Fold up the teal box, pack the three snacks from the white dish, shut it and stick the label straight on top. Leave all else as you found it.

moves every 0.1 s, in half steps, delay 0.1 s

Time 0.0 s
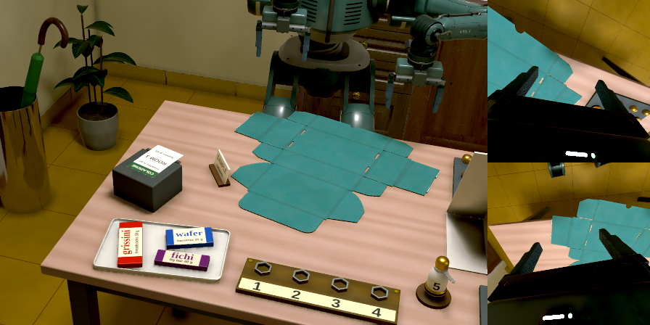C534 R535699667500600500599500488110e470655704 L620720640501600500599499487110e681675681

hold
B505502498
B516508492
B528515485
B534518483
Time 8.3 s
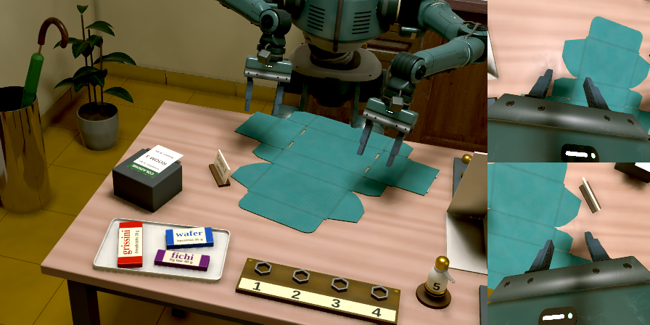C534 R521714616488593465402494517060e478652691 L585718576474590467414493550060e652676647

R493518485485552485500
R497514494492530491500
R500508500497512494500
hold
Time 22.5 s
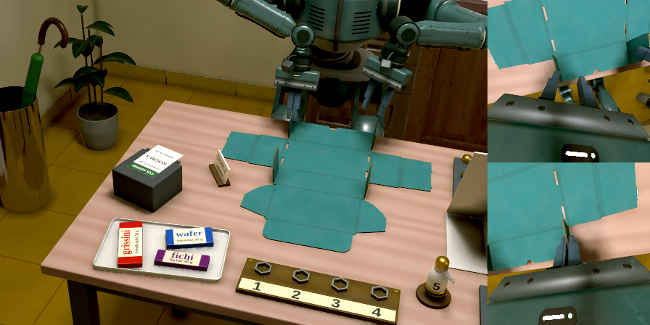C534 R543733645494596474402500522002e481654686 L592720636476596484429494570035e678675657

R498498488527502493500 L487498505487532496500
R498498488529502492500 L484500503485532497500
R498498488529500494500 L484502503485532499500
R498500488528500495500 L484504503486532501500
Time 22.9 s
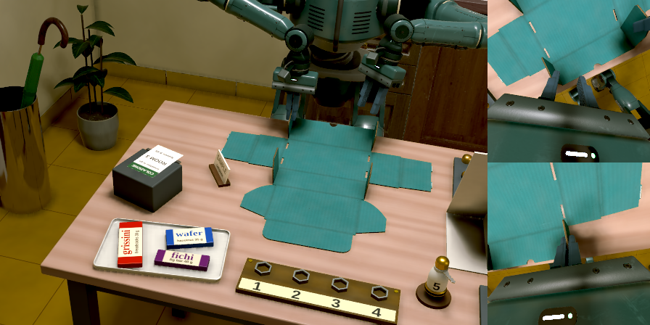C534 R543732642499600492403500523002e482658684 L589719636474595480446503584035e677674657

R498502488528500495500 L484506503486532501500
R498502488528500495500 L482506503485532499500
R498502488528500495500 L482506503485532499500
R496502489528500495500 L484506503484532501500
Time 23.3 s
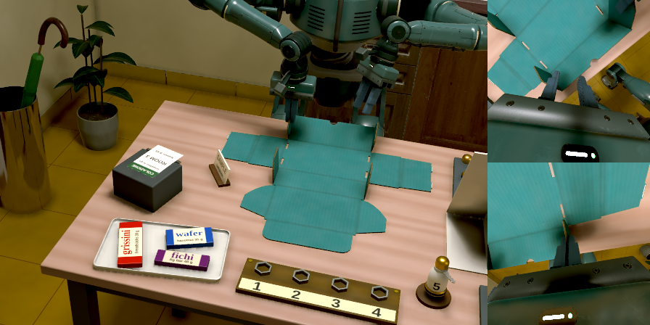C534 R542731639503599515403500522002e485662680 L585721637469592476471514595035e676676656

R496504489529500492500 L484508503486532501500
R497504486528500495500 L482508503486532501500
R498506488528500495500 L482506503486532501500
R498506488528500495500 L484506503486532501500e504502501
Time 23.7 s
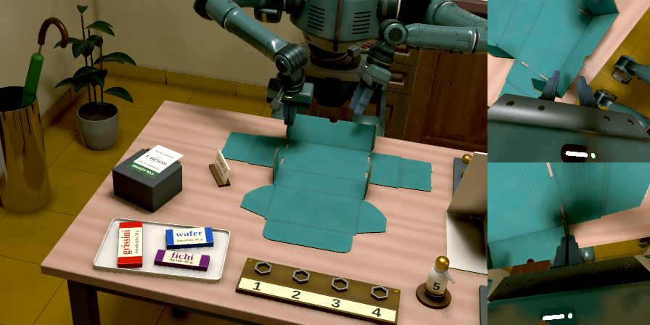C534 R541732637508594533402500522002e491668675 L582722638463589475492524597035e676678656

R496508489528500495500 L484506503484532501500
R496510489528500495500 L482506503484532499500
R498510488526500495500 L482512503487530498500
R499508494514500499500 L480532494492518500500
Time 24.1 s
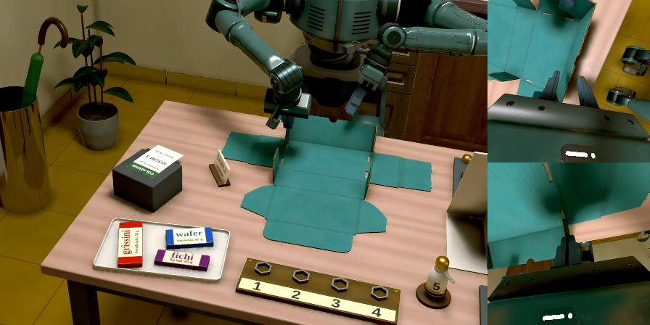C534 R541732634512584552403501522002e501676670 L578724639457587474516536592035e676679656

L479552484498506500500
L478560480
L480558479
L488536488
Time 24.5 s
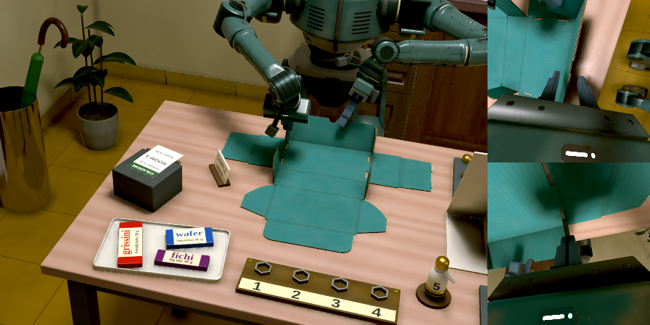C534 R541732633513582555402500522002e501676670 L573735636456586475521537590035e671686653

hold
L500500500
L500500500500500500465
hold
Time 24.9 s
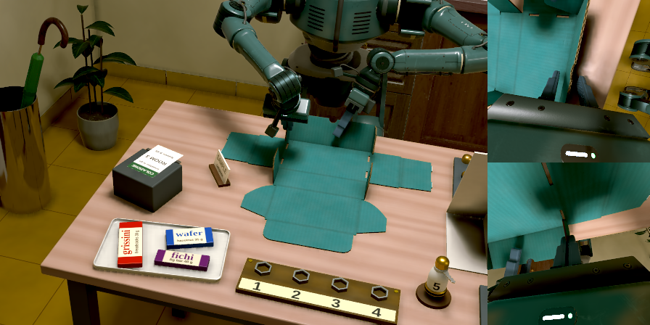C534 R541732633513582555402500522002e501676670 L572738635456586475521537590030e671686653

hold
hold
hold
hold
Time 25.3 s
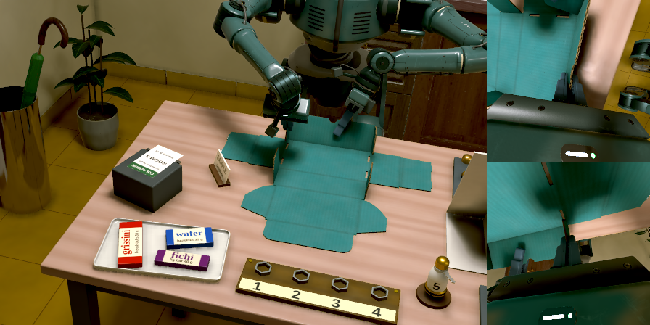C534 R541732634513582556402500522002e501676670 L572737634456586474521538590005e671686653

hold
hold
hold
hold
R500504500498500500518 L500502502504500499500
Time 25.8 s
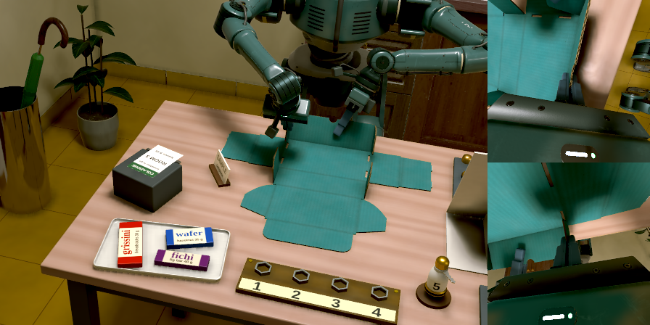C534 R541733634513582556402500522002e502676670 L572737634455585473521539590003e671686653

hold
hold
hold
hold
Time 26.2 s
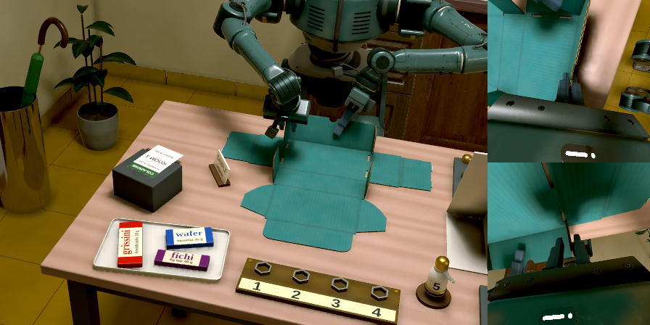C534 R541733634513582556402500522020e501676670 L572737635455586474521539590003e671686653

hold
R499492494494498501530 L500502500510500498500
R496476489484494501500 L499502496526500495500e484490493
R495466483476490501500 L499502492535500491500
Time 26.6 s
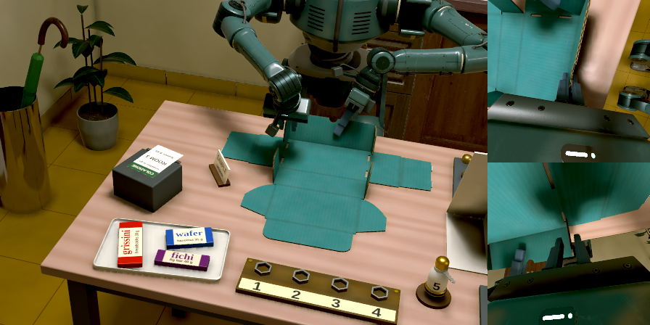C534 R540731632511585551402501520031e500674671 L572737634457588481522531593003e670685652

R494462481474490501500 L498502490537500491500
R496462480474490501500 L496502491537500491500
R496462480474488501500e483458517 L496502491537498493500
R493472475475476497540 L497504494528498495500
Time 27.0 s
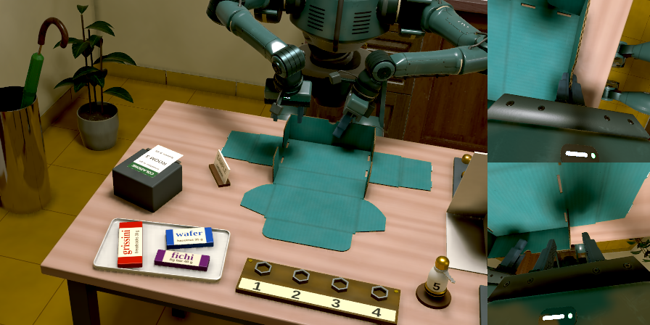C534 R539722628507594534401504511050e496665674 L572737632463593506523503597003e664685650

R487486464476454490500 L498506498
R486498458479438488500 L498508500504500499500
R486502456479434488500 L498510500
R487502454477432488500 L498512500
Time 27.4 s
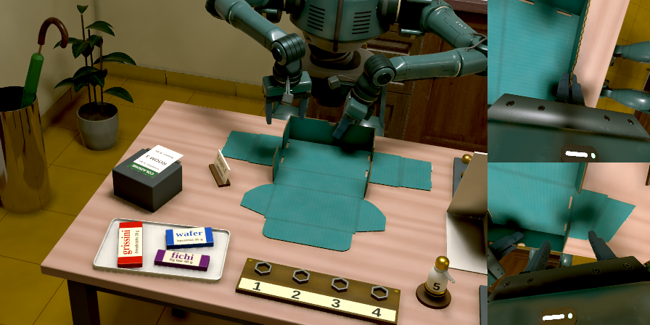C534 R536720618504598517408511462086e496665674 L572737632464593510523498597003e662685649

R486504450477432488500 L498514500
R488506447478432490500
R490508447478432494500
R491514445479432498500
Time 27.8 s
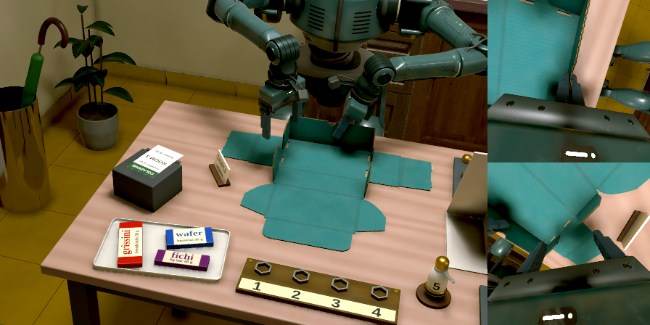C534 R534721609505600505435507424090e497667673 L572737632464593510523498597003e662685649

R493522440478432500500
R494534446480442502500
R495548462486458503500
R498554478492476501500
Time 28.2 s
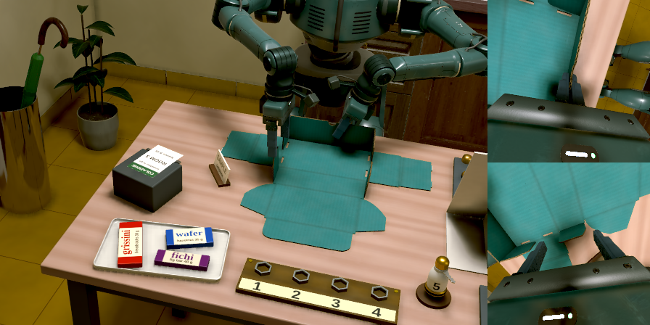C534 R533730597505600492475494403090e500673671 L572737631464593510523498597003e662686649

R498554490496490501500
R500548498
R498542502
R500530500
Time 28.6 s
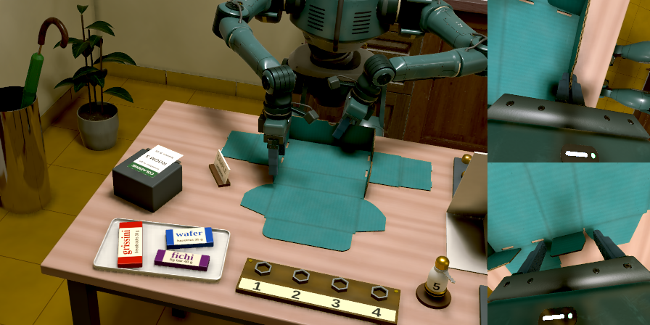C534 R532739597505599491477493403090e500678670 L572737631464593510523498597003e662686649

hold
hold
R500500500
hold
hold
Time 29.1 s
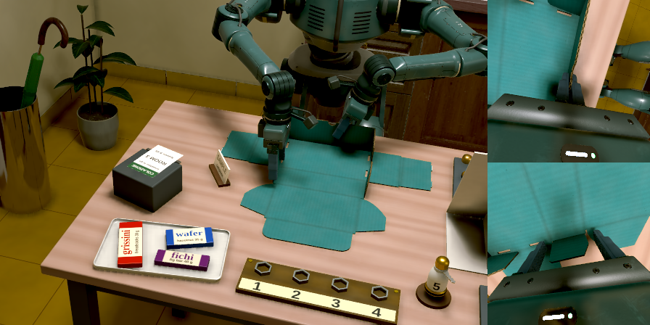C534 R533741597505599491477493403090e500679670 L572737631464593510523498597003e662686649

R503494514504500499500 L498516500
R505484528510500498500
R505472528515498495500
R504462524519498494500
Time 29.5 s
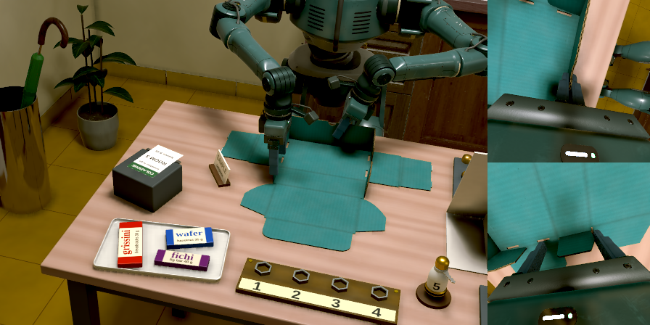C534 R533737601507600497478499403091e499677671 L572737631464593510523498597003e662686649

R508462529524498496500
R510464533522498496500
R511470539518498497500
R511478545514498497500e481478510
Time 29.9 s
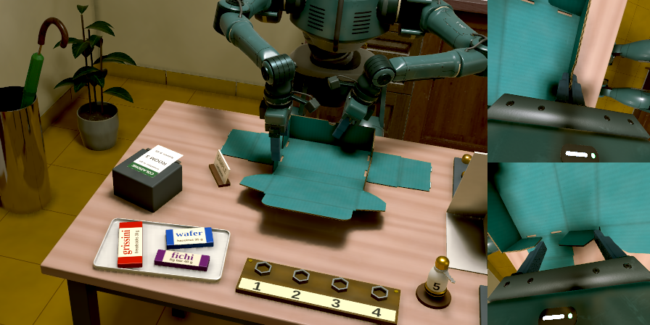C534 R535728607510599510479512403092e500673671 L572737632464593511524497597003e662686649

R511492549e467484517
R511504549502500500500
R511514549496500501500
R511524549493500503500
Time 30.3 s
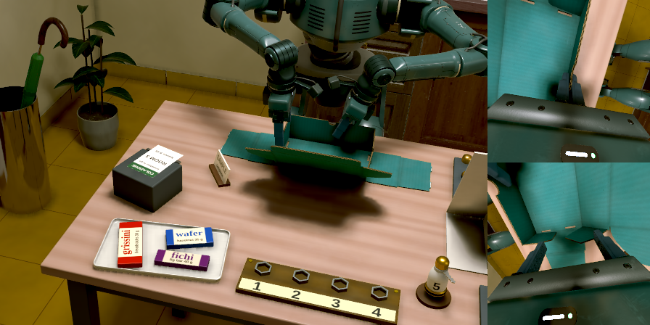C534 R537725616509599506479508403091e491669676 L572737632464593511524498597003e662686649

R511534547491502504500
R510538543490502502500
R505536528498500500500
hold
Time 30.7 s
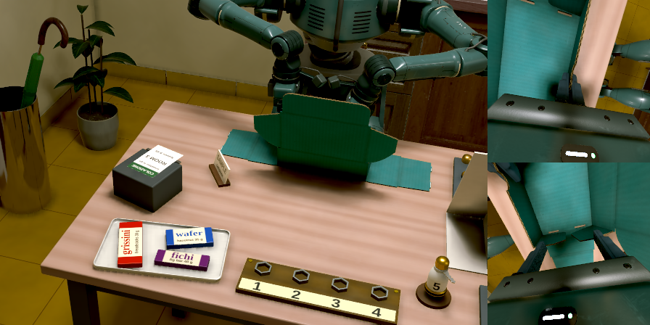C534 R539727624506600494478495403090e483667680 L572737632464593511524498597003e662686649

R499526504
hold
hold
R500528510510500498481
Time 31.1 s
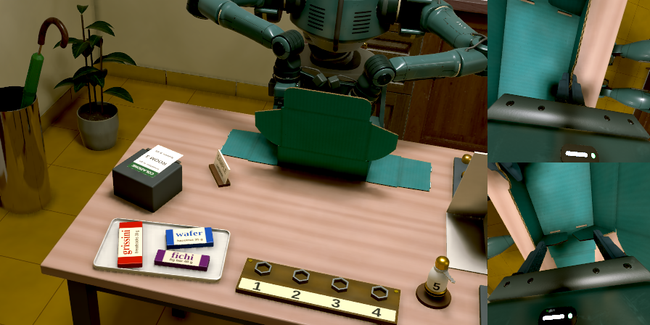C534 R539727624506600494478496403090e483667681 L572737632464593511524498597003e662686649

R501532518 L497516496502496500517
R501530514
hold
hold
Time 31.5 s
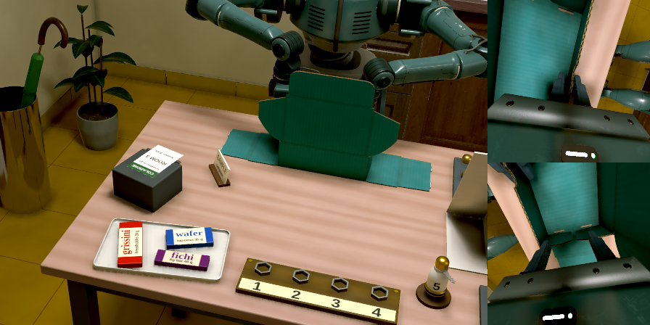C534 R540728626508600498477500403071e482668681 L571739632464593511523497597020e662687649

L502494498500500500510
L512460498498502500500
L522426496496502501514
L525426491496492501500
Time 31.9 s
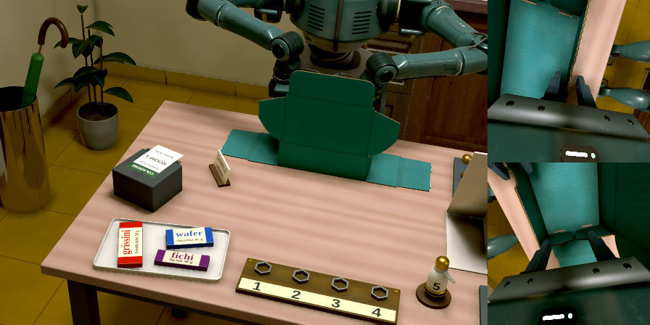C534 R540728626508600498477500403071e482668681 L574730632464593510524499597038e665683650

L522448488498476498500
L520474478502456498500e525472512
L521492470502440498500
L520500468502434498500
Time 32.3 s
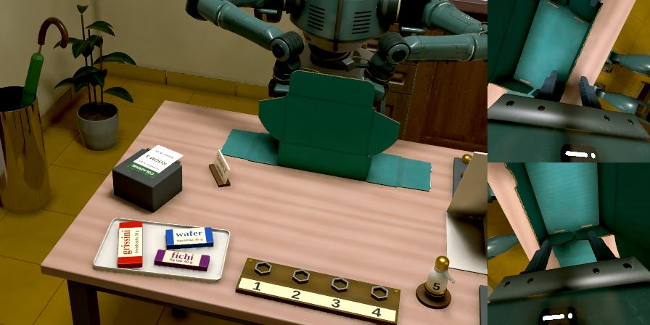C534 R540728626508600498477500403071e482668681 L579723627464593496486499599042e669677652

L520502468500434498500
L522502467500434498500
L523502469502432498500
L523502469502432498500
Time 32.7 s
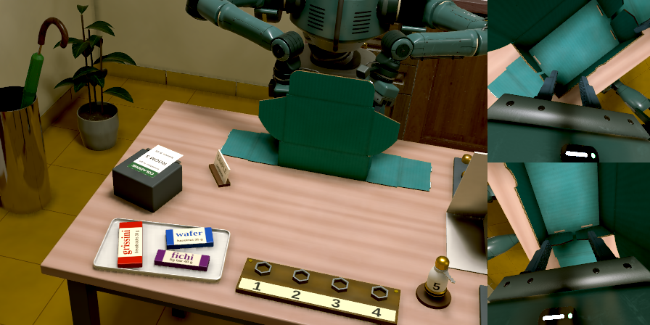C534 R540728626508600498477500403071e482668681 L584722620471593479440499580042e671674654

L521504472502434498500
L523504471502434498500
L525504469500434498500
L521510472500442498500e485488495
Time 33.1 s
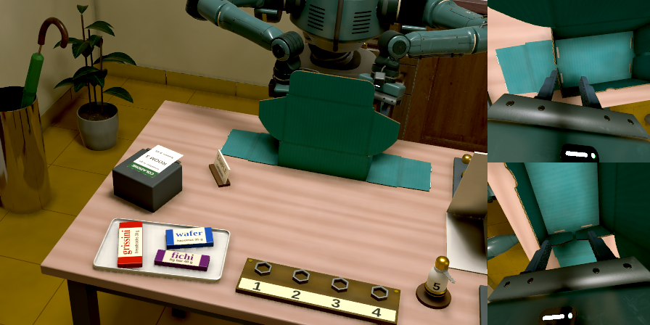C534 R540728626508600498477500403071e482668681 L590723613485594468409500541042e669672653

L514518475502454500500
L504522479500474500500
L499524486
L499516492
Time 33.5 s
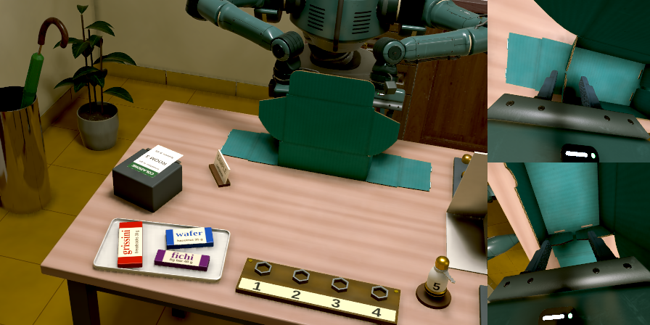C534 R540728626508600498477500403071e482668681 L591727610491594466403500526042e667673652

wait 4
L500502498
hold
hold
L497522496502500500492
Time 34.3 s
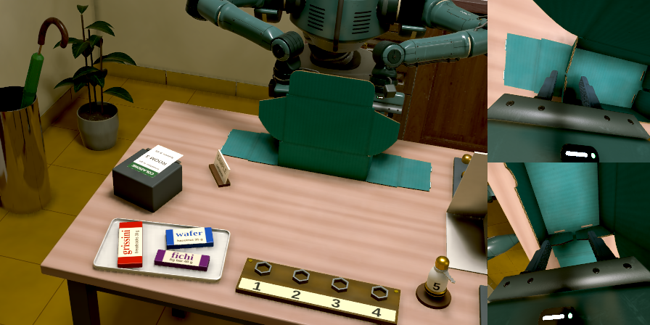C534 R540728626508600498477500403071e482668681 L591728610491594466403500526041e667673651

L497542493
L499548492
L499542494
L499526496
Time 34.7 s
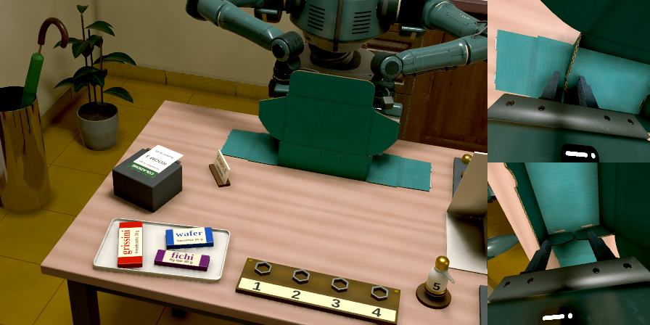C534 R540728626508600498477500403071e482668681 L590738609491594467403500526034e665677651

hold
L500502498
L500502498500500500466
hold
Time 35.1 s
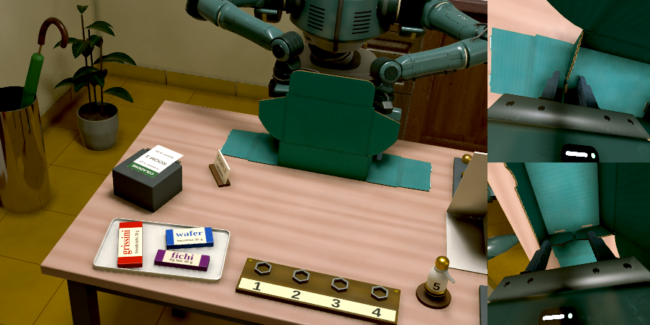C534 R540728626508600498477500403071e482668681 L590738608491594467403500526026e665678651

hold
hold
hold
hold
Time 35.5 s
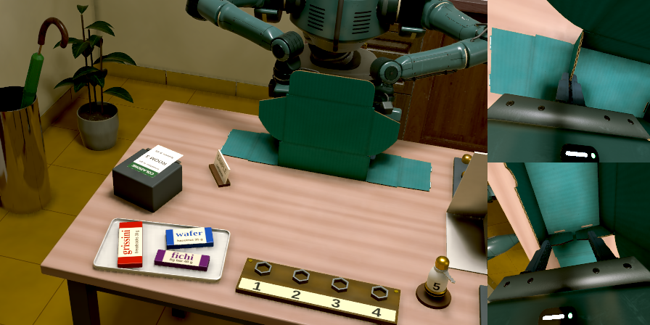C534 R540728626508600498477500403071e482668681 L590738608491594467403500526003e665678651

hold
hold
R490490502500506500460
R482462503498516498460
R471454508492536491460
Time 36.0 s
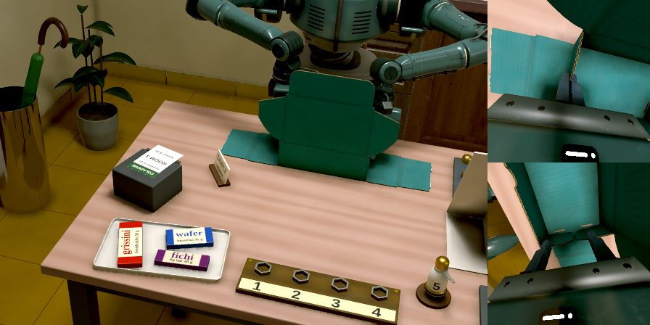C534 R538726627508600498474500403064e481666682 L590738608491594467403500526002e665678651

R460466516491554485460
R455480519490560481463e438490559
R453486519490562481500
R451490520490562481500
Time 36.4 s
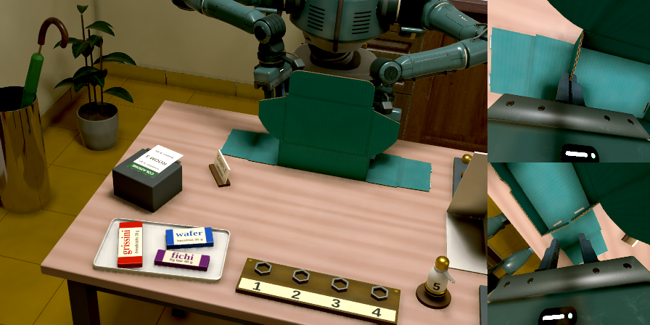C534 R529719630516598486438499421028e468664695 L590738608491594467403500526002e665678651

R448494518492562481484
R446500514499558476500
R445504509508554468500
R440510505513552463500 L502500500501498508500
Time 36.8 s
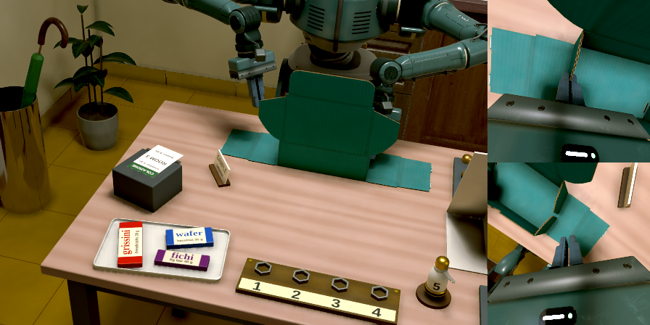C534 R518718634524594475410511457005e457668709 L590738608491594467403500526002e665678651

R437514502515550461500 L504500499503498516500
R435514502517548460500 L504500497506500519500
R435516500517548460500 L504500497506500519500
R441522499515546461500 L506500499504500520500
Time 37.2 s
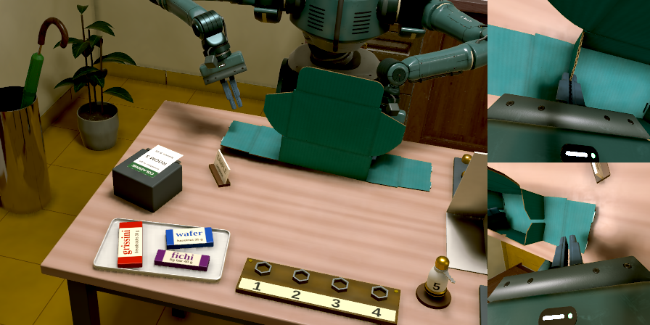C534 R504720634541587473409542496005e451675720 L591738608481593470404489525002e671680653

R453530499513540459500 L506500499504500520500
R481552496503524461500 L504502499504500511500
R513568491495508464500e496534509
R552556486493500475500e504522481 L498502500500500502500
